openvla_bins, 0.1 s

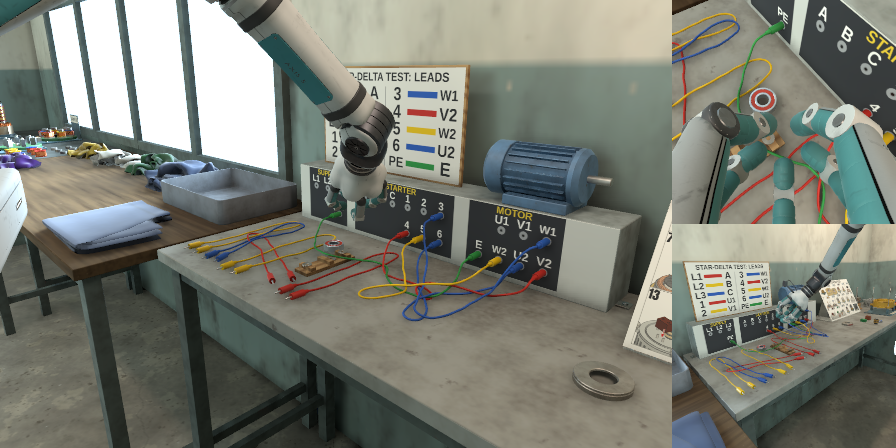R 36 -48 998, -5 40 91, 68 69 -27, 30, tips 0 -23 147, 21 -7 147, 13 19 147, -14 19 147, -21 -7 147. Camera 403, -1 -95 -31

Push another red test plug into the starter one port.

121 126 135 113 103 99 48 128 128 128 128 128 128 128 128 128 128 128 128 128 128 128
